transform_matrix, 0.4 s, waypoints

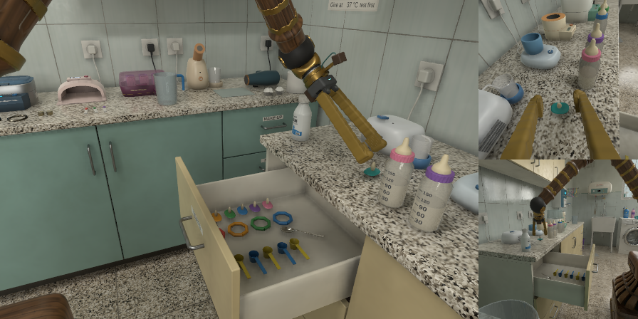R 913 208 327, 33 -68 -66, -90 -44 0, 70. Camera 339 -324 647, 34 83 -45, 93 -38 1
matrix: 0.289 -0.899 0.331 0.913 -0.590 -0.439 -0.678 0.208 0.754 0.000 -0.657 0.327; gripper: 0.070

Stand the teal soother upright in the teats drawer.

matrix: 0.289 -0.898 0.331 0.922 -0.589 -0.440 -0.678 0.191 0.754 0.001 -0.656 0.283
